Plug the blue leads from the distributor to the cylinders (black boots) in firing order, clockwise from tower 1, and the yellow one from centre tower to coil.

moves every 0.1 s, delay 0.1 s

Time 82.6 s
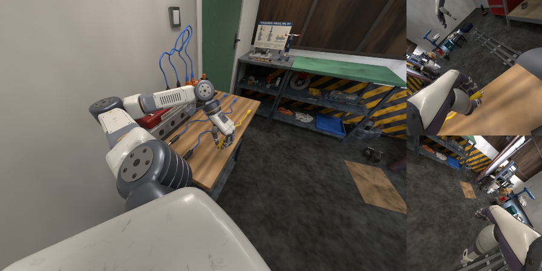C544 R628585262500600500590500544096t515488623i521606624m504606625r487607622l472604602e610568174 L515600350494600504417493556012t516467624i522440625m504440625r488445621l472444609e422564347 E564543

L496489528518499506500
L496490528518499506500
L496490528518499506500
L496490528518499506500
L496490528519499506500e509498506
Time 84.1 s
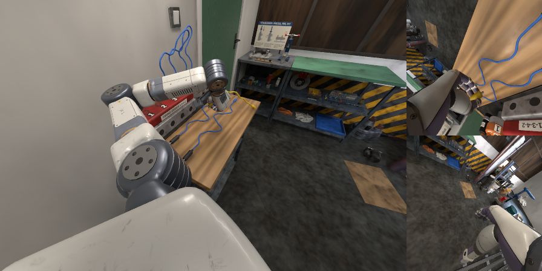C544 R628585262500600500590500544096t515488623i521606624m504606625r487607622l472604602e610568174 L507583399465546581429430509012t516467624i522440625m504440625r488445621l472444609e430557354 E564543

L495492529518499506500e503502501
L496491530518499506500
L496491532519499505500
L494491536519499504500
L493490541519499503500
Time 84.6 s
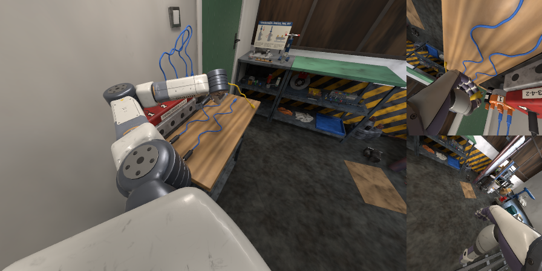C544 R628585262500600500590500544096t515488623i521606624m504606625r487607622l472604602e610568174 L504577415460513591437425482012t516467624i522440625m504440625r488445621l472444609e431557354 E564543

L491489546516498501500
L490489550513499497500
L490489551509499493500
L488489551505499489500
L486491548502499487500
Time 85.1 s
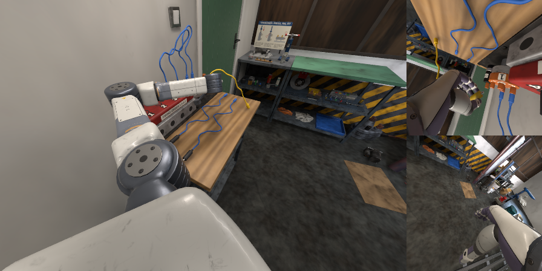C544 R628585262500600500590500544096t515488623i521606624m504606625r487607622l472604602e610568174 L499570440456493590435434463012t516467624i522440625m504440625r488445621l472444609e433556355 E564543

L483494541501499488500
L481496534500498488500e502504500
L479498529499496489500
L479500524498496490500
L480501520498496491500
